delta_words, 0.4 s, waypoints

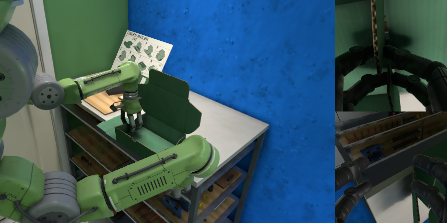R 37 565 585, -21 81 55, -55 -56 62, 52, tips 18 -34 146, 18 35 147, -18 34 147, -18 -34 147. L -118 610 921, 1 100 0, -62 0 79, 0, tips 18 -4 141, 18 -18 143, -18 -7 139, -18 7 138. Base. Camera 1459, 3 49 87, 100 -6 0

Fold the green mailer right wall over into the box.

R right 70 down 6 away 31 tipaway 6 ccw 3t500500500i500500500m500500500r500500500 L right 1 down 3 near 1 tipaway 0t500488492i500518492m500510495r500490496 B500500500
